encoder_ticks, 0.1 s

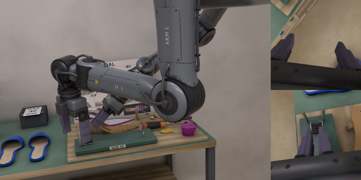R joints 40 22 -86 81 -10 -28 -125, 489 65 107, 46 53 -71, 77 -64 2, 15. L joints -7 -1 -1 109 13 -100 71, 395 239 152, 4 -6 -100, -99 13 -5, 94. Torso joints 664. Base. Camera -291 793 504, 60 -76 -25, -79 -61 -7
2500,2293,1072,2975,1935,1734,622,15,1966,2039,2032,3289,2196,914,2859,94,664,0,0,2048

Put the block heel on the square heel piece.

2493,2271,1066,2927,1947,1761,615,15,1966,2040,2032,3290,2196,913,2858,94,664,0,0,2048
